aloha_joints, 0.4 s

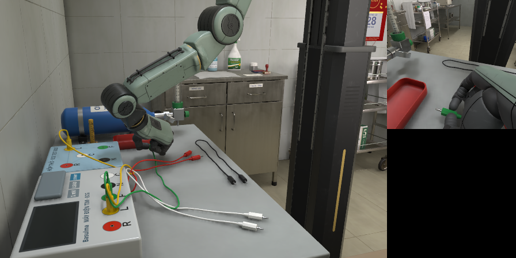R joints -20 21 44 -21 -105 -156, 449 1 23, 18 -54 -83, -98 -19 -9, 0, tips 23 41 128, 25 68 131, 8 53 77, -14 50 69. Torso joints 841. Base. Camera 470 1000 385, -15 -95 -29, -99 15 0
[-0.351, 0.368, 0.769, -0.375, -1.824, -2.716, 0.00, 0.023, 0.041, 0.128, 0.025, 0.068, 0.131, 0.008, 0.053, 0.077, -0.014, 0.050, 0.069, 0.841, 0.000, 0.000, 0.000]

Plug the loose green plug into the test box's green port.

[-0.343, 0.311, 0.952, -0.368, -1.913, -2.723, 0.00, 0.024, 0.048, 0.125, 0.026, 0.060, 0.127, 0.008, 0.054, 0.076, -0.014, 0.050, 0.069, 0.841, 0.000, 0.000, 0.000]
